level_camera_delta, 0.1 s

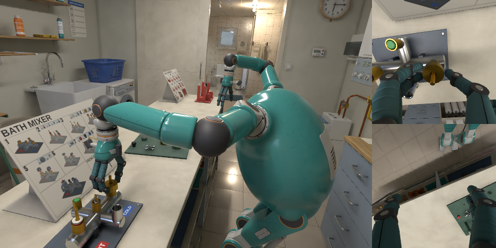R 250 300 1318, 0 100 1, -58 1 -82, 126, tips 0 -75 146, 12 74 147, -12 74 147. L -210 406 598, 0 100 -3, 40 3 92, 42, tips 0 30 145, 12 -29 147, -12 -29 146. Base. Camera 501, 1 33 95, 100 -5 0

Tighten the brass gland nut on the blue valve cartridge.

R500500500 L499500501500442501501t500500500i500500500m500499500 B500500500
